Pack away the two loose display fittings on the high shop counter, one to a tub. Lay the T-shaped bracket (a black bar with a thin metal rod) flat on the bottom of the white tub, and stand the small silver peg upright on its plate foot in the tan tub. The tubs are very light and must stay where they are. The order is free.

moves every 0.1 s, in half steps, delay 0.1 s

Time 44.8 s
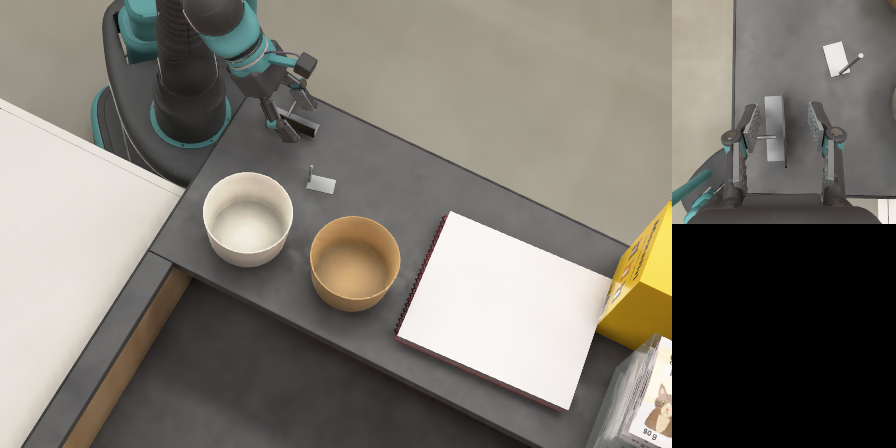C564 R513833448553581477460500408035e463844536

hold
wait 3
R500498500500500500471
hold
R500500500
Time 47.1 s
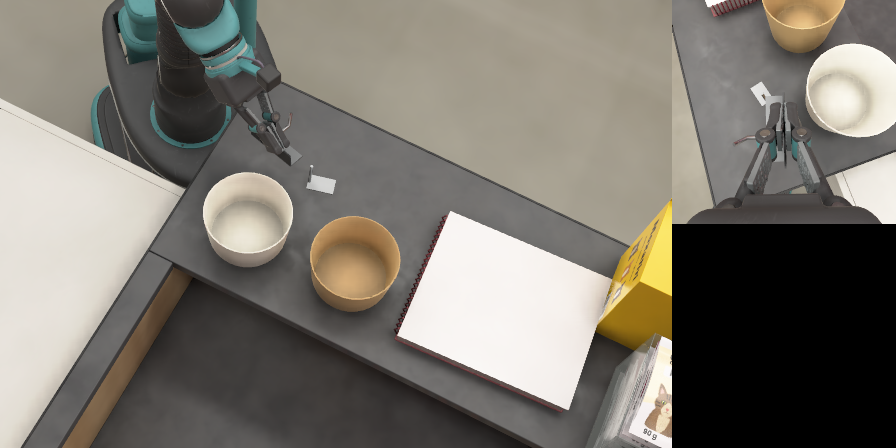C564 R503814425549571449428500431001e466848513

R472472433487530489500
R472478433487530491500
R474488434488528495500
R479498444491522496500
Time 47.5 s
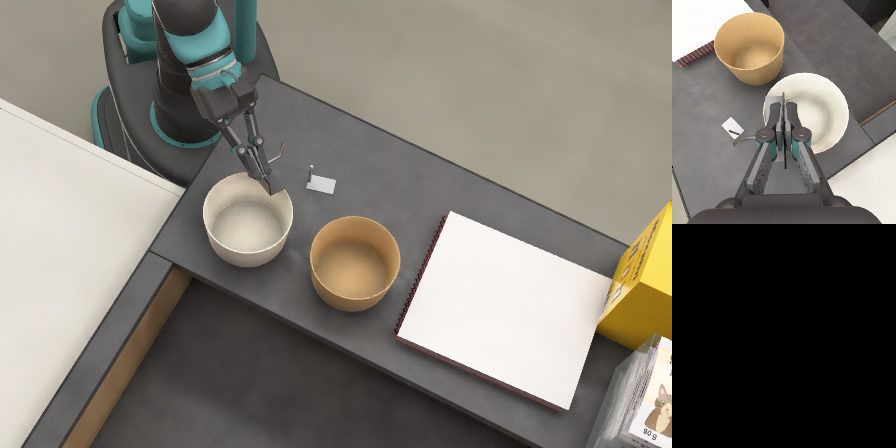C564 R497808409539562432413500450001e467852503

R485502458493516498500
R489502476496510499500
hold
R500500500500502500500
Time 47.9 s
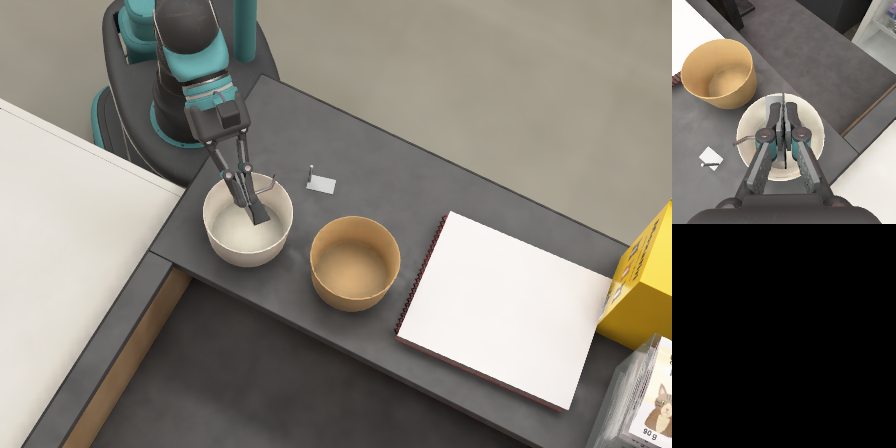C564 R495809403534560427410500457001e467852502

hold
R500500500
R498510499502500501500
R497528495509500504500
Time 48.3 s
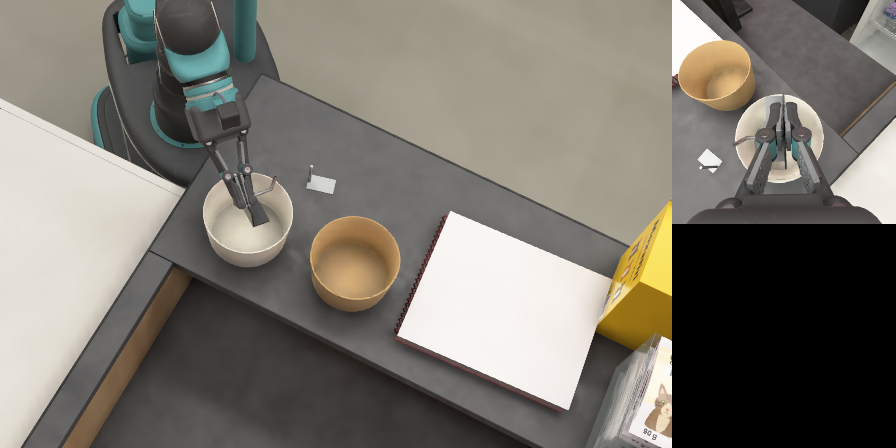C564 R495809403534560427409500458001e467852502

R496546493516500506500
R495562489521500509500
R498564492521500511500
R502566493524500512500
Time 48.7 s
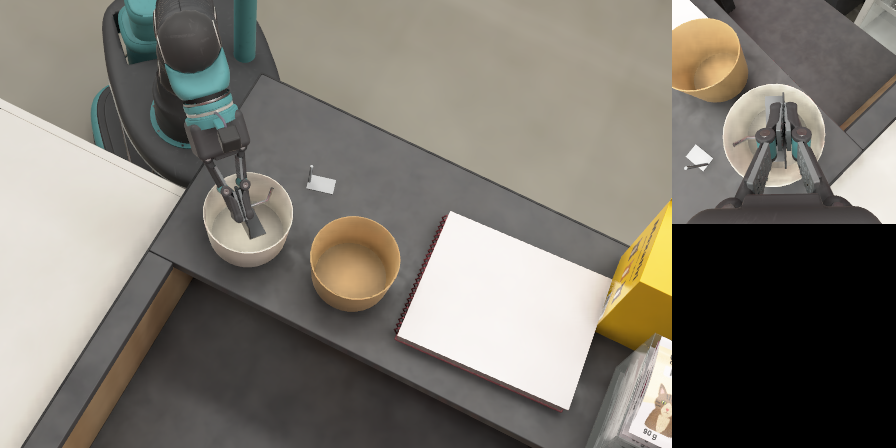C564 R494819401530569435409500458001e467853501

R505556495521500511500
R505542495517500508500
R504526499512500505500
R503520497509500502500
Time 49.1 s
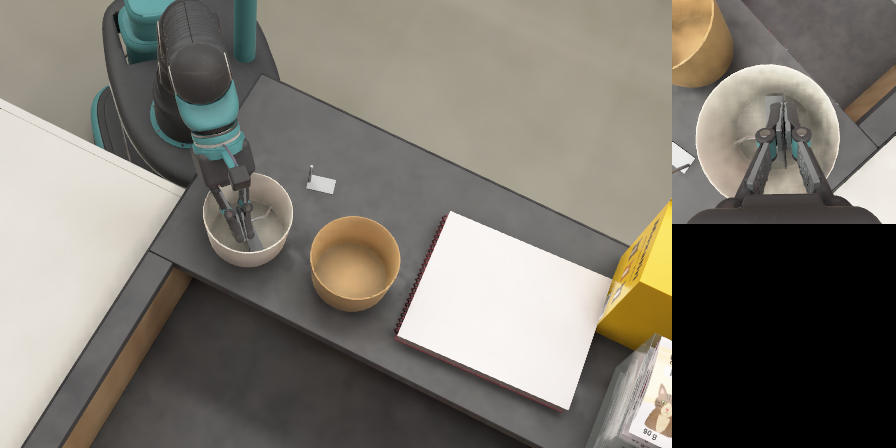C564 R495830400525580445409499458001e469855496

R502512499504500501500
R500504500502500501500
hold
hold
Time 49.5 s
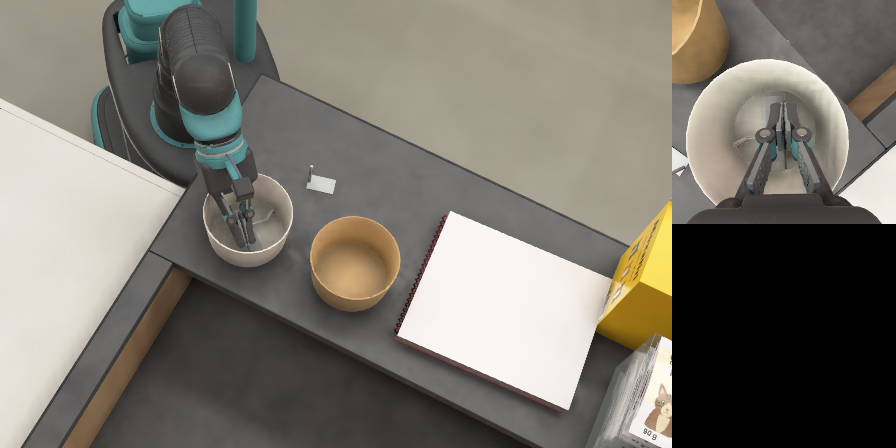C564 R495832400524582448409500458001e470856494

hold
R500500500500500500510
R500500500500500500508
hold
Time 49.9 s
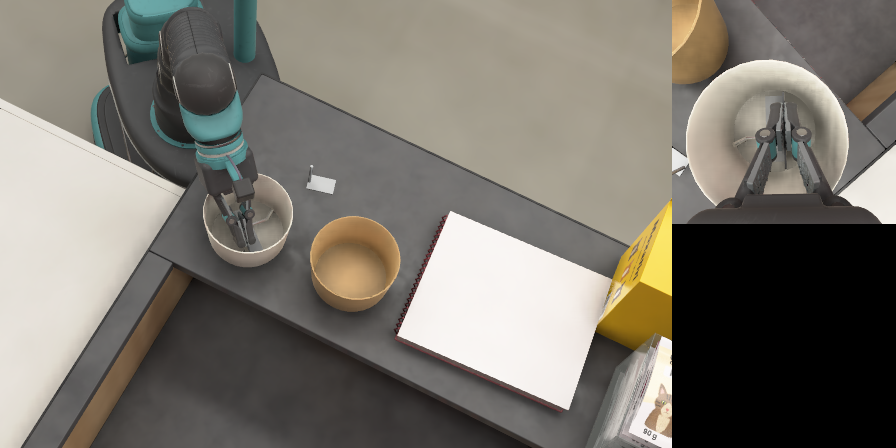C564 R495832400524582448409500458001e470856494

hold
hold
hold
R499490502496500499500
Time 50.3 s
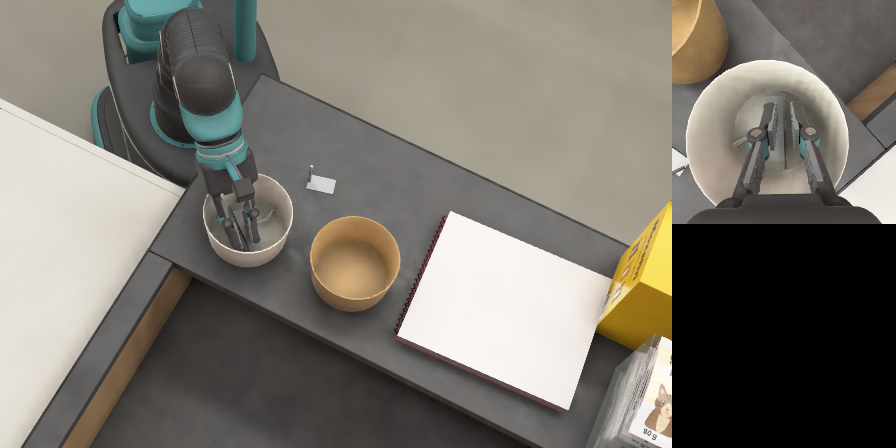C564 R495832400524582448409500458014e470856494

R499472502490500494500
R498450509483500492500
R501434510477500490500
R507420525472498487500
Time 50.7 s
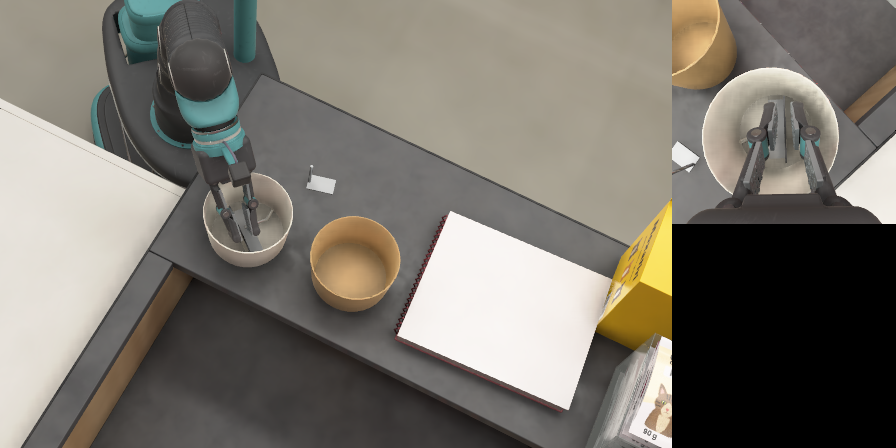C564 R495823401528574439409500458014e469854498

R515416540472496487500
R527430561477494490500
R541462578486490493500
R551492590493488496500
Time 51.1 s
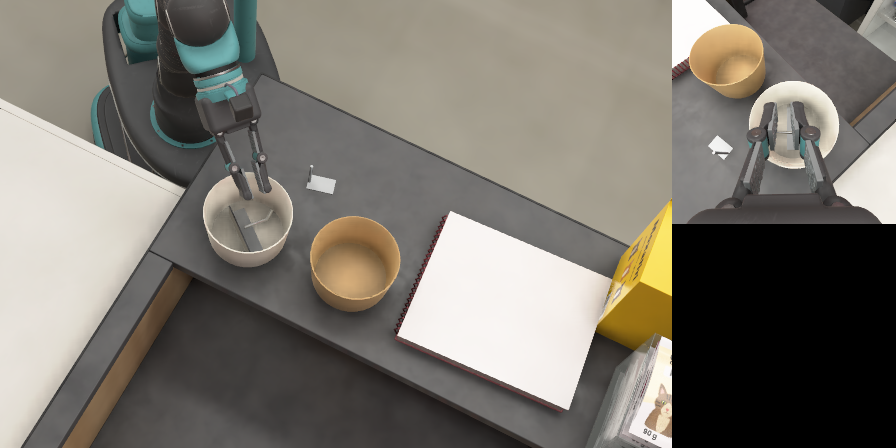C564 R501809413537561430411500454014e467847516

R551514590498488499500
R545530583500490500500
R537542569502492501500
R528544551502494501500
